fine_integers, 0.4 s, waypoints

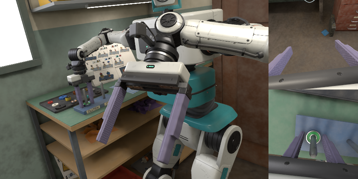R 294 -418 34, 0 0 -100, -99 -11 0, 53. L 511 319 210, 69 20 -69, 29 -96 0, 128. Base. Camera 687 615 429, -53 -78 -31, -79 59 -14
29449,-41751,3405,23359,-20966,44,5332,51072,31879,21047,-27643,-4072,-11755,12800,0,0,0

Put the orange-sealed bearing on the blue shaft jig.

29719,-43976,5863,23486,-21041,21,5332,51072,31881,21044,-27674,-4087,-11803,12800,-64,1,0
